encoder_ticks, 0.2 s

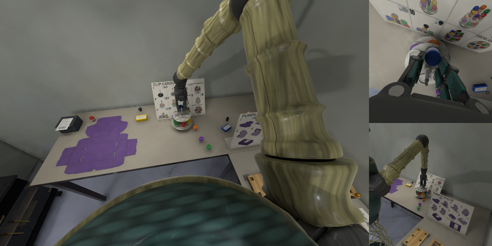R joints 126 6 18 94 -30 -38 31, 796 -121 168, 0 0 -100, -1 -100 0, 33. Torso joints 715. Base. Camera 126 -15 780, 64 -13 -76, -19 -98 0
3480,2117,2249,3113,1710,1614,2398,33,715,0,0,2048

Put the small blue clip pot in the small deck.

3476,2115,2248,3112,1710,1619,2399,29,715,0,0,2048
